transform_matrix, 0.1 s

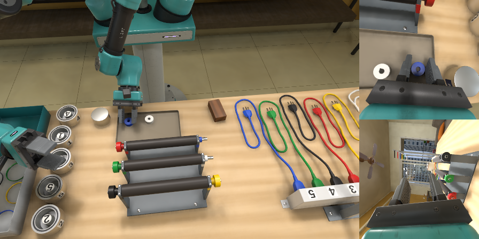R 822 -244 211, 43 90 11, 26 0 -97, 44. L 614 -91 31, 76 -13 -64, -17 -98 0, 33. Camera 1096 18 714, -56 9 -83, 14 99 2
right matrix: 0.866 0.259 0.428 0.822 -0.443 -0.003 0.897 -0.244 0.234 -0.966 0.112 0.211; gripper: 0.044
left matrix: 0.630 -0.173 0.757 0.614 -0.111 -0.985 -0.132 -0.091 0.769 -0.001 -0.639 0.031; gripper: 0.033

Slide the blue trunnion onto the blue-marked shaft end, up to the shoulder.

right matrix: 0.866 0.259 0.428 0.822 -0.442 -0.003 0.897 -0.243 0.233 -0.966 0.112 0.211
left matrix: 0.630 -0.174 0.757 0.614 -0.112 -0.985 -0.132 -0.091 0.769 -0.001 -0.640 0.031; gripper: 0.001
